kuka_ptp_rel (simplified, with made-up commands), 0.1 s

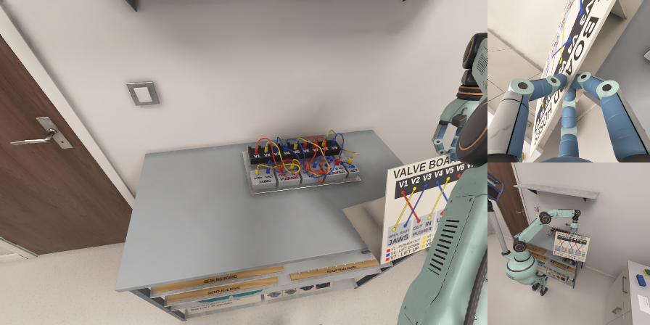R joints 39 39 51 -10 99 -44, 393 -398 1117, -37 -4 -93, 93 6 -37, 0, tips 0 -10 144, 6 2 145, -4 3 145. Torso joints 274. Base. Camera 52 201 1523, 67 -7 -74, -10 -99 0

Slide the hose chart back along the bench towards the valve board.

PTP_REL {A1 -1.13, A2 -1.85, A3 3.08, A4 0.92, A5 -0.60, A6 2.53}
GRIP(33.0)
